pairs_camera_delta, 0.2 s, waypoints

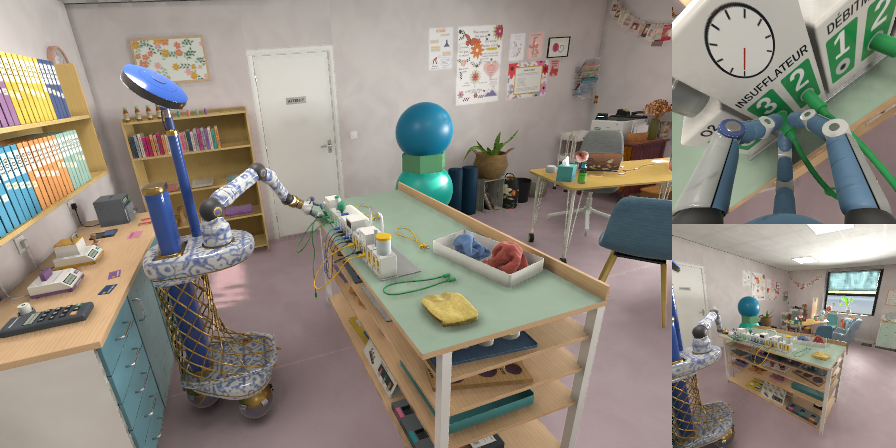R -74 -60 2262, 90 37 22, -33 92 -19, 10, tips 0 -10 144, 12 6 145, -12 9 144. Base. Camera 1660, -8 -93 -36

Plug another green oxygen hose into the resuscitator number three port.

position x=+5 y=+0 z=+1 rotation rx=+0.1 ry=-0.1 rz=+0.0 grip=+7 thumb thumb_x=+1 thumb_y=+19 thumb_z=-11 index index_x=-30 index_y=-18 index_z=-25 middle middle_x=+29 middle_y=-16 middle_z=-23 | base forward=+0 left=+0 turn_left=+0.0
